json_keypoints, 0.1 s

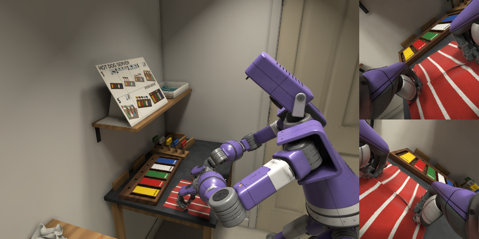R 513 -19 15, 2 0 -100, 100 4 2, 1, tips 15 30 124, 21 46 124, 4 45 125, -13 47 122. L 508 142 14, 1 1 -100, -100 -4 -1, 0, tips 17 -52 119, 21 -65 124, 4 -59 124, -13 -61 122. Base. Camera 162 988 792, 38 -86 -34, -92 -40 -2
{"right": {"points": [511.1, -19.5, 135.3, 502.9, -19.7, 15.1, 523.5, -18.8, 15.5], "thumb": [14.7, 30.0, 124.4], "index": [20.8, 46.4, 124.3], "middle": [3.6, 44.9, 125.1], "ring": [-12.6, 46.6, 121.8]}, "left": {"points": [506.7, 140.9, 133.8, 497.9, 141.2, 13.7, 517.9, 141.9, 13.9], "thumb": [17.4, -51.5, 118.8], "index": [20.9, -65.2, 124.3], "middle": [3.6, -58.8, 123.5], "ring": [-12.7, -60.9, 121.6]}, "base": [0.0, 0.0, 0.000]}

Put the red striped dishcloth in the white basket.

{"right": {"points": [511.1, -20.2, 133.3, 503.2, -20.7, 13.1, 523.2, -19.9, 13.5], "thumb": [15.6, 42.1, 121.3], "index": [20.5, 43.8, 123.4], "middle": [3.9, 43.6, 124.0], "ring": [-12.6, 47.0, 121.8]}, "left": {"points": [506.8, 140.8, 132.8, 496.7, 141.2, 12.9, 516.7, 141.9, 12.8], "thumb": [17.3, -55.5, 116.8], "index": [20.8, -58.7, 122.8], "middle": [3.8, -56.4, 122.6], "ring": [-12.7, -61.5, 121.7]}, "base": [-0.1, 0.0, 0.000]}
